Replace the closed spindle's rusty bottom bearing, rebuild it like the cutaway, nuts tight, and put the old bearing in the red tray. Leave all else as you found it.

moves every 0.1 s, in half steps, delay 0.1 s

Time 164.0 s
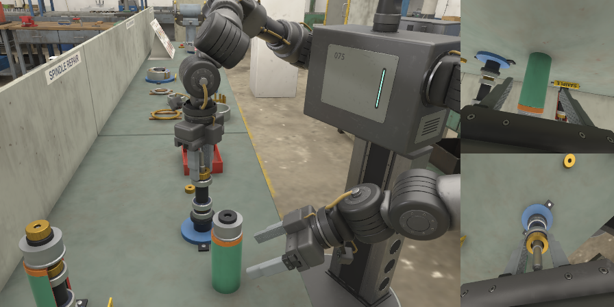C526 R484594415500600500563500577036e498512476 L512612373420557516480500402084e621551336

R502500500500618500500e500500500
R502500500500618500500e500500500
R502500500500620500500e500500500
R502500500500620500500e500500500
R502500500500620500500
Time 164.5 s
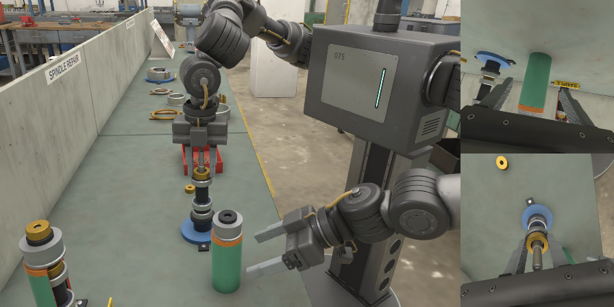C526 R485594415500600500599500486036e498512476 L512612373420557516480500402084e621551336

R500500500500616500500e496510499
R500500500500602500500e500504498
R500500500500586500500
R500500498500574500500e491528496
R500500500500556500500e487538495
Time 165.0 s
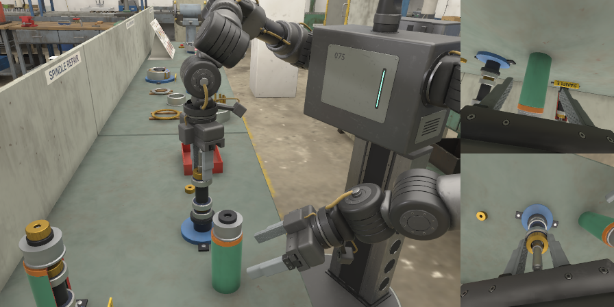C526 R485594415500600500550500413036e497514476 L512612373420557516480500402084e621551336

R500500500500528500500
hold
hold
hold
R500500500500500500514 L488500503
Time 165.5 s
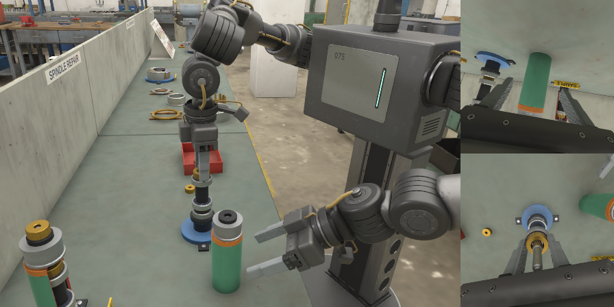C526 R485594415500600500526500404036e495519475 L512612373420557516480500402084e621551336

L475500506
L453500511
L441500513e439494510
L441498513
R498500502500492500500 L453498511
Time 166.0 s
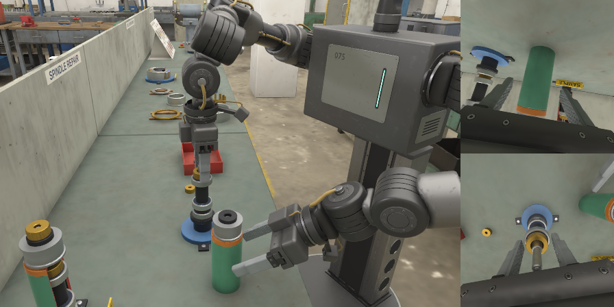C526 R485594415500600500526500403050e495519475 L504612375420557517480500402084e613551337

R500498500500454500500e509472502 L467498508
R502498500500412500500e515456505 L477500505500500500460
R502498502500388500500 L488498503500500500460
R500500502500382500500 L497500503500500500460
R498500500500382500500 L500498500500500500460
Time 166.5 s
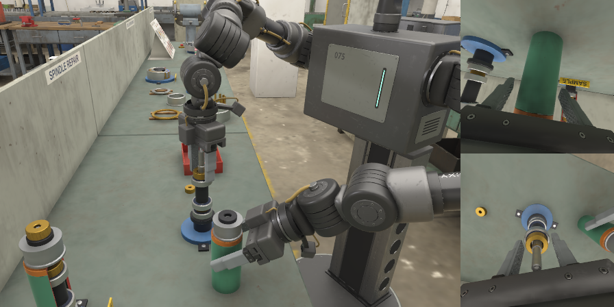C526 R485594415500600500576500435050e498512476 L496612376420558517480500402066e605550339

R500500500500382500500e517470502 L500500500500500500460
R500498500500382500500 L500500500500500500490
R500498502500380500500e513480501 L500500500500500500490
R500500500500382500500e504492501 L500500500500500500490
R500500500500382500500e498500502 L500498500
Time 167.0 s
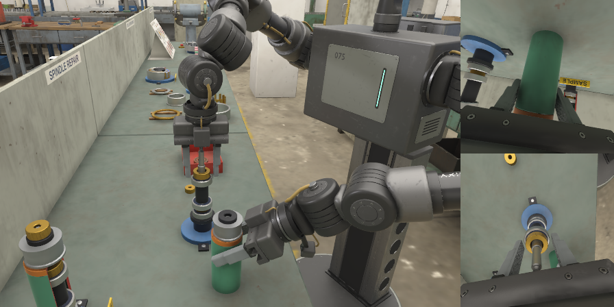C526 R485594415500600500598500522050e501507476 L495612376420557517480500402057e605550339

R500500500500382500500 L500488500
R500500502500382500500e498500502 L500474502
R500498502500382500500e500500500 L505444503
R500498502498382500500e496504501 L510410508498498502500
R503498503498382500500e500498500 L523388513498496502500
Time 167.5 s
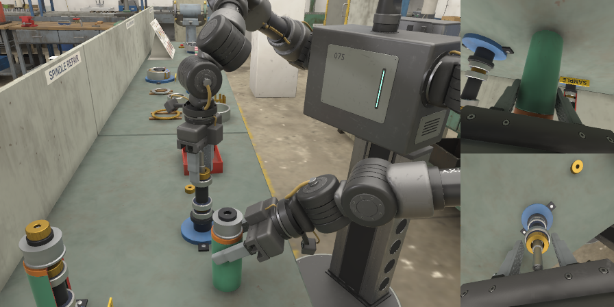C526 R485595415500600500532499595050e501506476 L496609376420558517480501402057e605548339

R503498503500382500500e500500500 L533382517500494502500
R502498502500382500500e500500500 L537382516500494502500
R502498502500382500500e498502500 L537386516500494502500
R502498502500382500500e498500502 L535386517498492502500
R500498502500380500500e500502500 L535386519498492502500
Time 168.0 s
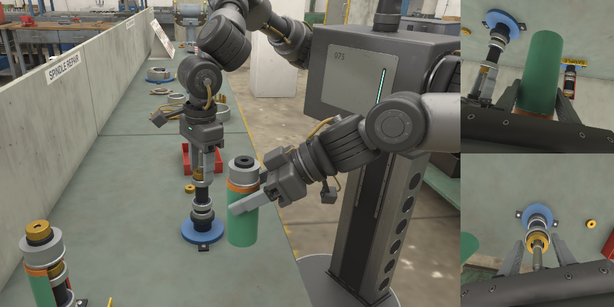C526 R485594415500600500429500571050e501506476 L504580380420558513485501401057e613527339

R500498502498382500500e500498502 L535392519498494502500
R500498502498380500500e498500502 L530402516501496504500
R502498502500382500500e500498502 L523428511500496502500
R502500502500382500500e500500500 L514452507
R500500502500380500500e500498500 L507472505
